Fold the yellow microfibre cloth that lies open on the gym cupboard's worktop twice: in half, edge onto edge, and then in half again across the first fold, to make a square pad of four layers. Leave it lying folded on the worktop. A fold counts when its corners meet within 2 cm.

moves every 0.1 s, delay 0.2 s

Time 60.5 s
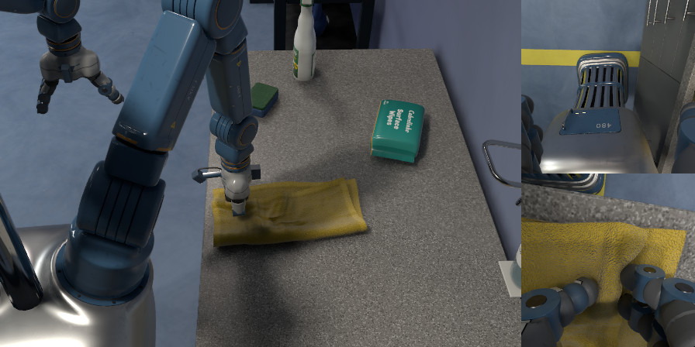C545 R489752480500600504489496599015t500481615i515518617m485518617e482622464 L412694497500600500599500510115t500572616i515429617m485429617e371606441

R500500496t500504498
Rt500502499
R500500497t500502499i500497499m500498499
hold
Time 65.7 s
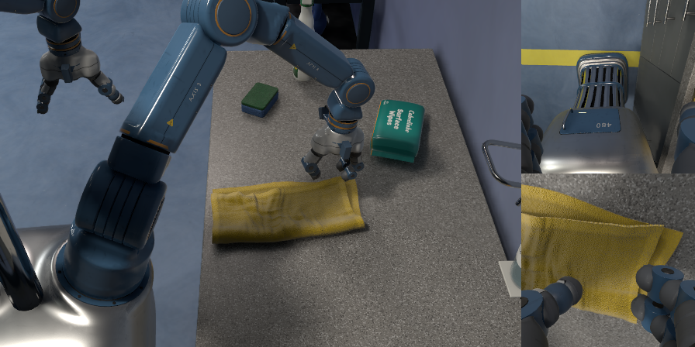C545 R542736486487599497597513519042t500467616i516532617m485532618e490637472 L412694497500600500599500510115t500572616i515429617m485429617e371607441

R517513498
R509508499
hold
hold
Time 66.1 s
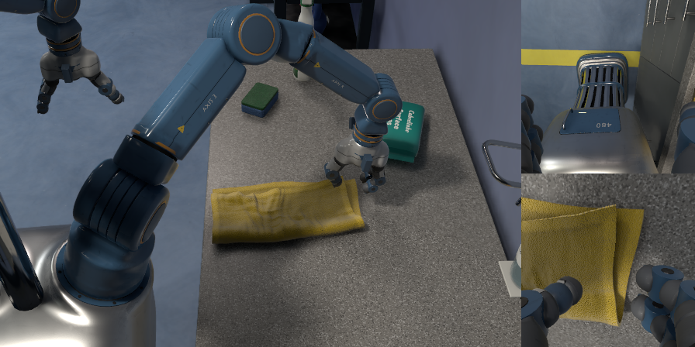C545 R551742485485599499599515509042t500467616i516532617m485532618e497645472 L413694497500600500599500510115t500572616i515429617m485429617e371607441

hold
R491497499501494499500
R481495499502487499500e487484500
R475494499503482498500
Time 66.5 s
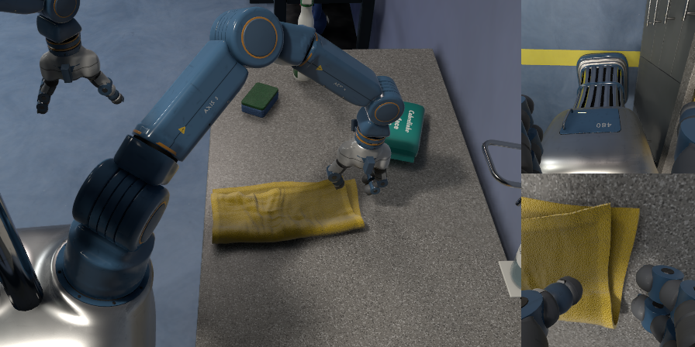C545 R551742485486599499599514509042t500467616i516532617m485532618e497645472 L412694497500600500599500510115t500572616i515429617m485429617e371607441

R473494500503478498500
R472495500503474498500
R473496501503472498500
R473497502503472498500
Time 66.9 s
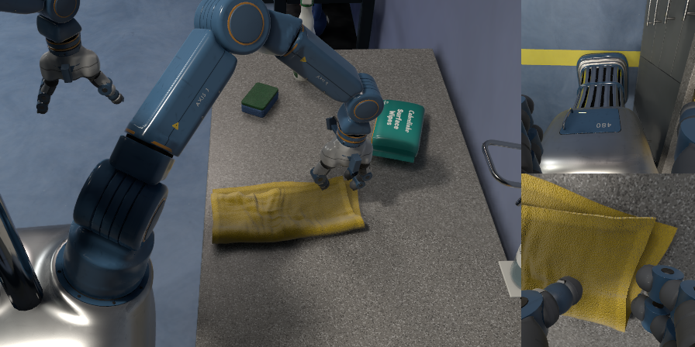C545 R541739485488599500593511535042t500467616i516532617m485532618e490636470 L412694497500600500599500510115t500572616i515429617m485429617e371607441

R474497502503472498500
R475498501503472498500
R475498501503472497500
R474499502503472497500
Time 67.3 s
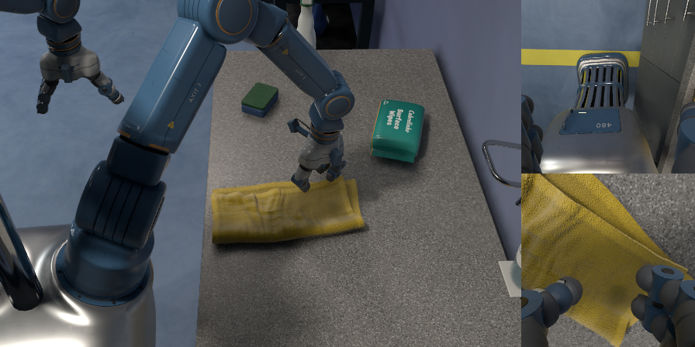C545 R528738485492600501565504576042t500467616i516532617m485532618e485625464 L412694497500600500599500510115t500572616i515429617m485429617e371607441

R474500502502473497500
R473501502501474497500
R472502502501474498500
R474503501501477498500
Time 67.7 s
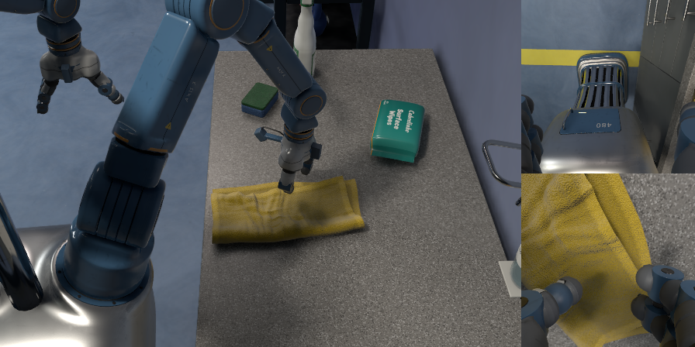C545 R516738486497600502528499596042t500467616i516532617m485532618e481619460 L412694497500600500599500510115t500572616i515429617m485429617e371607441

R476503500501481498500
R477504500501487499500
R480505499501492499500
R488504499
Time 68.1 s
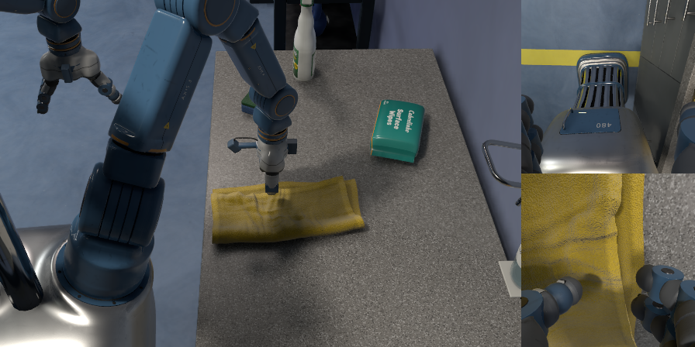C545 R506739487499600503497497600042t500467616i516532617m485532618e479617458 L412694497500600500599500510115t500572616i515429617m485429617e371607441

hold
hold
hold
R500510500
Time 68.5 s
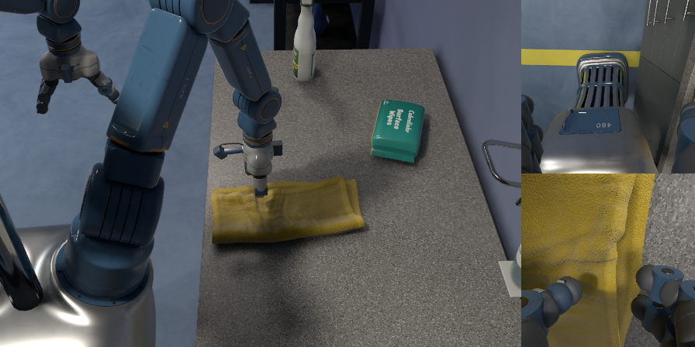C545 R500741486500600504490496599042t500467616i516532617m485532618e478617459 L412694497500600500599500510115t500572616i515429617m485429617e371607441

R500520500
R500521501
R500518501
R500514499
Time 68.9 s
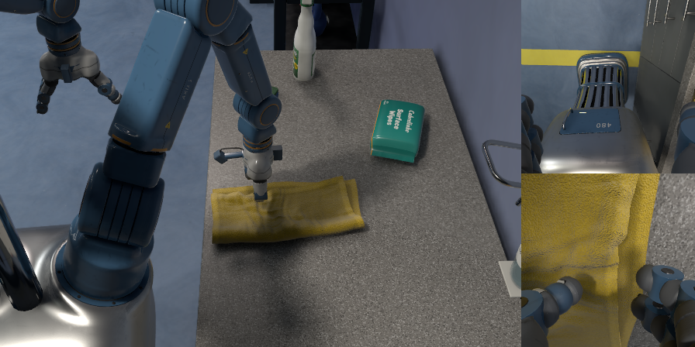C545 R500746486500600504490496599042t500467616i516532617m485532618e481622463 L412694497500600500599500510115t500572616i515429617m485429617e371606441

R500509499
R500504500
hold
hold
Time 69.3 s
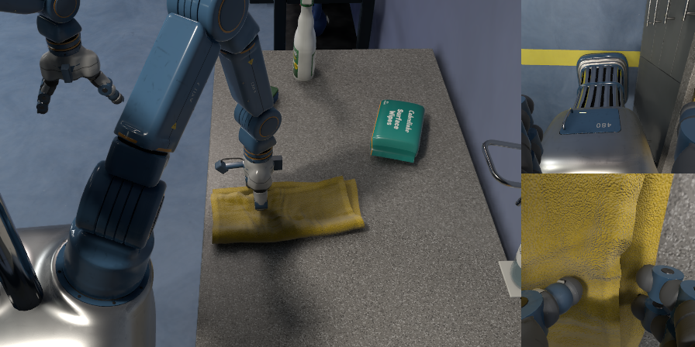C545 R500752487500600504490496599042t500467616i516532617m485532618e483625465 L412694497500600500599500510115t500572616i515429617m485429617e371606441

R500500497t500503500i500498500m500496499
R500500496t500508500i500492500m500491499
R500500495t500512500i500488500m500487500
R501500495t500512500i500488500m500488500
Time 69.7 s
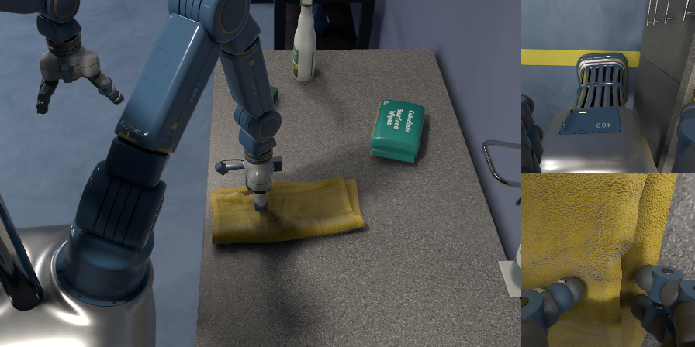C545 R500752486500600504490496599038t500470616i516530617m485529617e484625465 L412694497500600500599500510115t500572616i515429617m485429617e371607441

R501501495t500512500i500488500m500488500
R501501495t500503499i500497499m500497499
R500500496t500507497i500494497m500494497
R500500496t500510494i500491495m500491495
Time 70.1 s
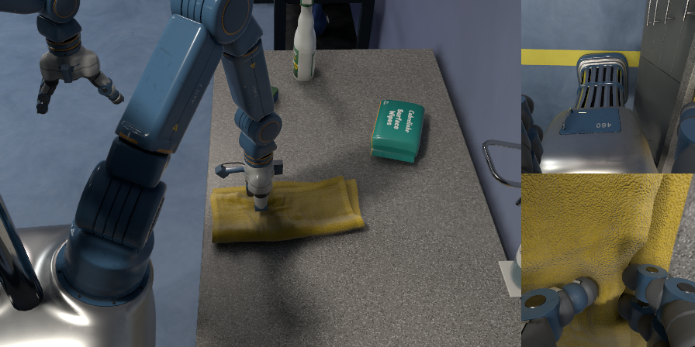C545 R501752484500600504490496599016t500481616i516519618m485518618e484625464 L412694497500600500599500510115t500572616i515429617m485429617e371607441

R501501495t500510495i500491496m500491496
R501500496
R500500497
R500500497t500502499
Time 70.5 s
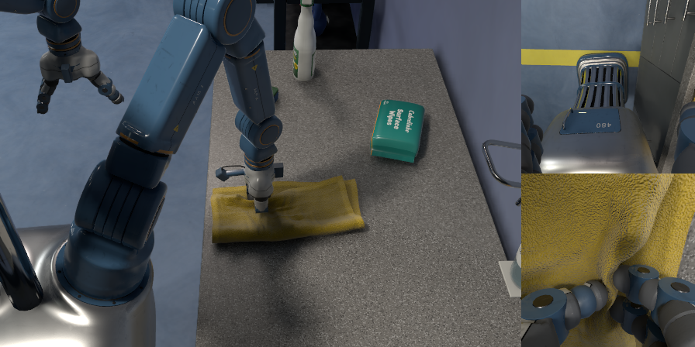C545 R501752482500600504490496599000t500489612i516511614m485511614e486624463 L412694497500600500599500510115t500572616i515429617m485429617e371607441

hold
hold
hold
R500495501498500500500
R500490503496500500500
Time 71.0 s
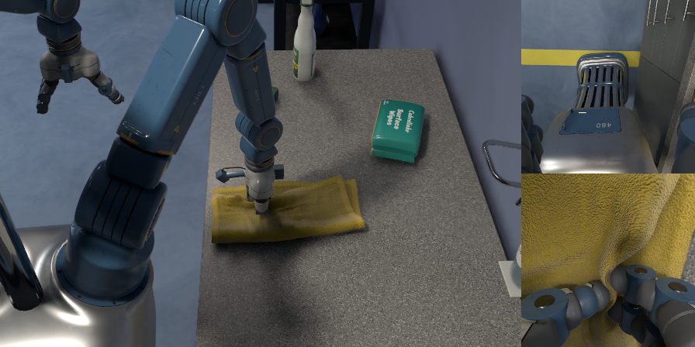C545 R501752481500600504490496599000t500489612i516511614m485511614e486624462 L412694497500600500599500510115t500572616i515429617m485429617e371607441

R500489505495500500500e478496511
R499489506493500499500e474498514
R500488508491499499500e473501515
R500489509490500499500
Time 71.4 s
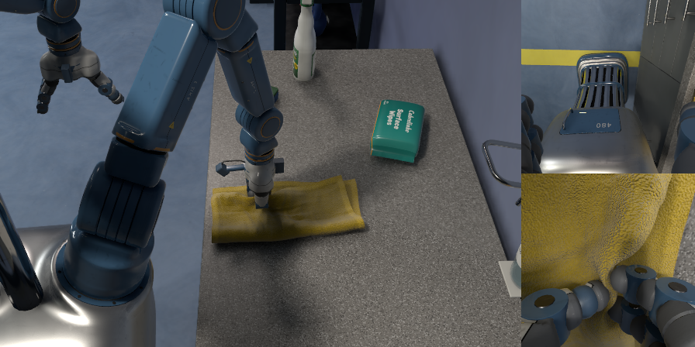C545 R501749482500600499490501600000t500489612i516511614m485511614e480623465 L412694497500600500599500510115t500572616i515429617m485429617e371606441

R500491511489500499500t500503499
R500493513489500499500
R500498513490500498500m500497499
R499504512491500499500t500503498
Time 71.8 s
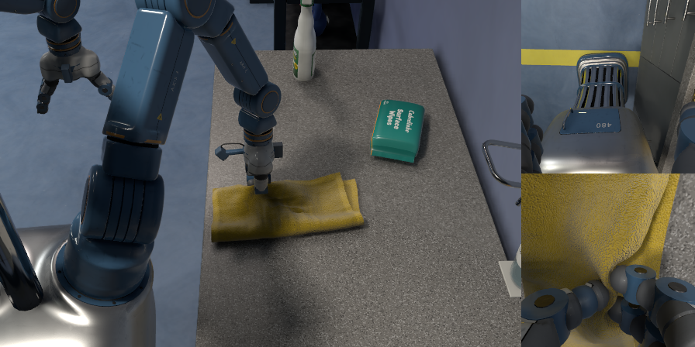C545 R501744487501598482490518598000t500489612i516511614m485511614e467626474 L412694496500600500599500510115t500572616i515429617m485429617e371607441

R499509510494500500500
R499512507496500500500i500498499
R500513503m500497498
R500511501
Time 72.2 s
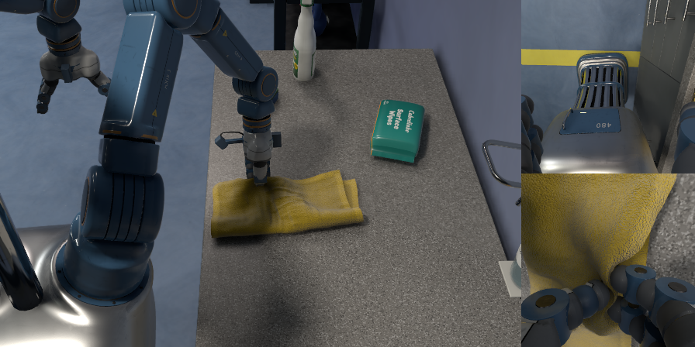C545 R501746493503595470490530595000t500489612i516511614m485510615e463633481 L412694497500600500599500510115t500572616i515429617m485429617e371606441

R500506501
hold
hold
hold
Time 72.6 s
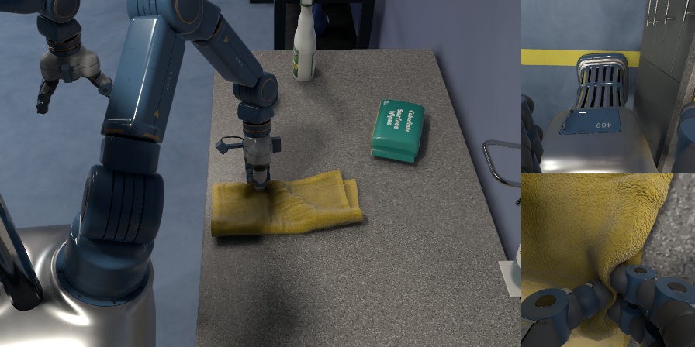C545 R501750493503595469490531595000t500489612i516511614m485510614e463636483 L412694497500600500599500510115t500572616i515429617m485429617e371607441

R502496498500501500500
R504492497500503500500
R506494496500504500500
R508500496500505499500
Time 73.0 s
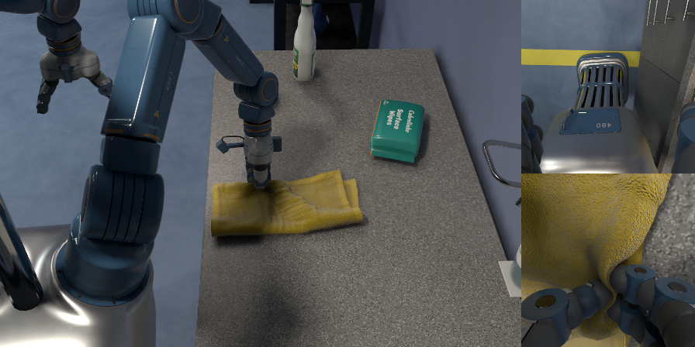C545 R501749493502595469492531595000t500489612i516511614m485510614e464635482 L412694497500600500599500510115t500572616i515429617m485429617e371607441

R508504497500504499500
R505506498500503500500
hold
R500501499
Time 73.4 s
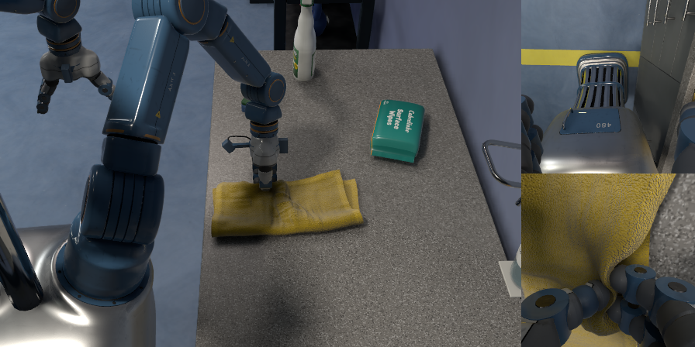C545 R504750492501595469498531595000t500489612i516511614m485510614e466636482 L412694497500600500599500510115t500572616i515429617m485429617e371607441

hold
hold
R497500500500499500500
R493500500500497500500
R492500499500496500500
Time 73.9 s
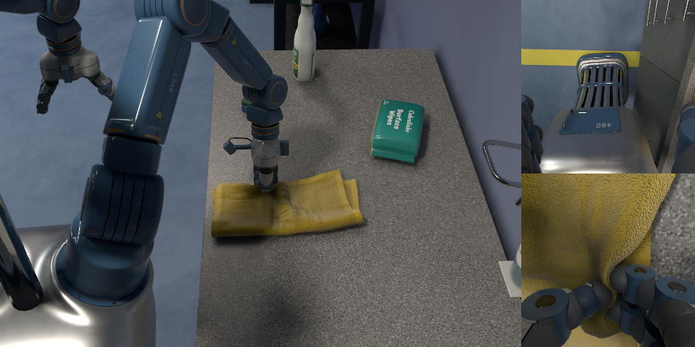C545 R504750491501595469498531595000t500489612i516511614m485510614e466636482 L412694497500600500599500510115t500572616i515429617m485429617e371607441

R493500499500497500500
R496500500
hold
hold
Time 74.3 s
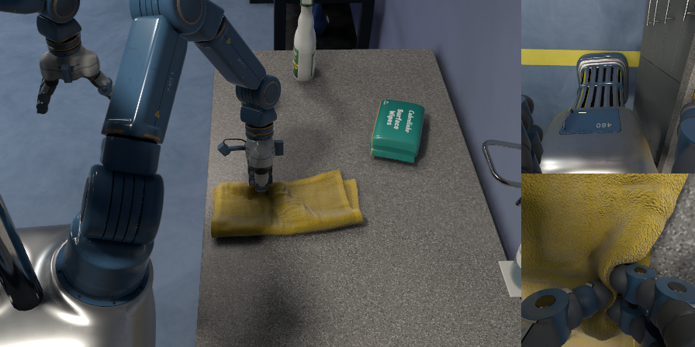C545 R501750491502595469494531595000t500489612i516511614m485510614e464635482 L412694497500600500599500510115t500572616i515429617m485429617e371607441

R499500500i499498500
R499500501t500497501i499504502m500503501
R500500502t500486503i499513503m500513503
R500499503t500479504i500519503m500518503
